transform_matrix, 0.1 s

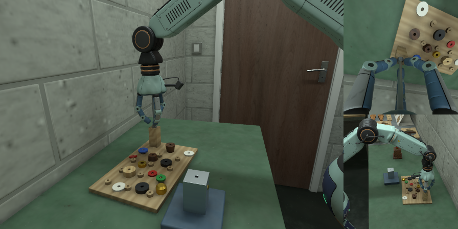R 564 142 967, -1 0 -100, 0 100 0, 19, tips 0 -18 146, 14 8 146, -14 9 145. Base. Camera 133 633 1190, 56 -77 -30, -82 -58 -2
matrix: -1.000 0.001 -0.009 0.564 0.001 1.000 -0.003 0.142 0.009 -0.003 -1.000 0.967; gripper: 0.019; thumb: 0.000 -0.018 0.146; index: 0.014 0.008 0.146; middle: -0.014 0.009 0.145
base: 0.000 0.000 0.000

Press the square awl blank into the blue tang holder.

matrix: -1.000 0.001 -0.009 0.563 0.001 1.000 -0.002 0.141 0.009 -0.002 -1.000 0.967; gripper: 0.014; thumb: 0.000 -0.015 0.147; index: 0.012 0.007 0.147; middle: -0.012 0.008 0.146
